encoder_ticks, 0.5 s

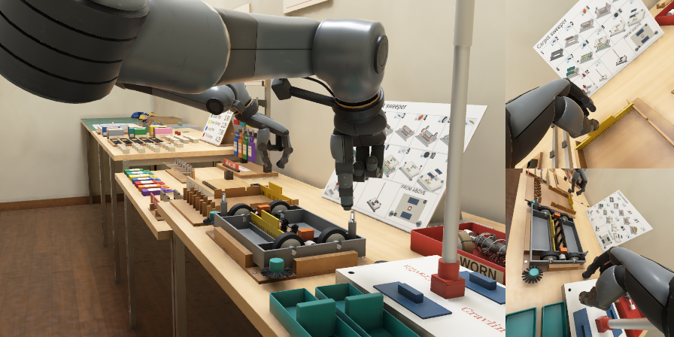R joints -1 58 -20 126 58 -57 -11, 465 -220 973, 0 -1 -100, 66 76 0, 16, tips 17 24 123, 25 68 125, 6 44 75, -13 40 66. L joints 13 63 -37 100 33 -40 41, 588 347 934, 6 -1 -100, -99 8 -6, 15, tips 17 -31 124, 25 -62 125, 6 -62 124, -13 -40 66. Torso joints 796. Base. Camera 84 -846 1130, 34 92 -16, 94 -35 0
2031,2702,1817,3477,2708,1402,1920,16,17,24,123,25,68,125,6,44,75,-13,40,66,2194,2762,1630,3189,2423,1597,2510,15,17,-31,124,25,-62,125,6,-62,124,-13,-40,66,796,0,0,2048

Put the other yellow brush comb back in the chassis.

2032,2702,1816,3477,2708,1402,1920,16,17,23,124,25,68,125,6,44,75,-13,40,66,2199,2732,1615,3128,2416,1636,2488,15,17,-31,124,25,-63,125,6,-62,124,-13,-41,66,796,0,0,2048
